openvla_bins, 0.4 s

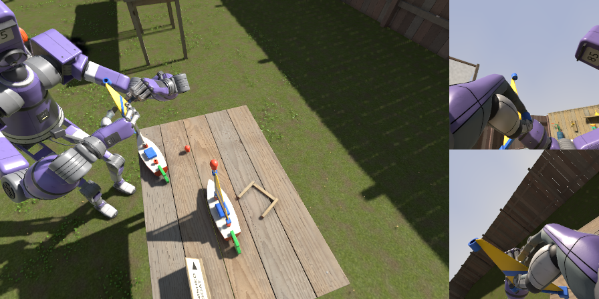R -321 -125 684, -19 -72 67, 98 -16 10, 24, tips 15 28 124, 24 67 125, 6 67 125, -10 40 66. L -332 -174 766, -76 63 -16, -8 16 98, 0, tips 15 -37 124, 16 -58 125, 6 -45 63, -11 -43 55. Base. Camera 812, -1 -62 -79

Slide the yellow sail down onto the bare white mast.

127 124 131 128 128 128 63 128 128 128 128 128 128 128 128 128 128 128 128 128 128 128 128 128 128 0 128 128 128 128 128 128 128 128 128 128 128 128 128 128 128
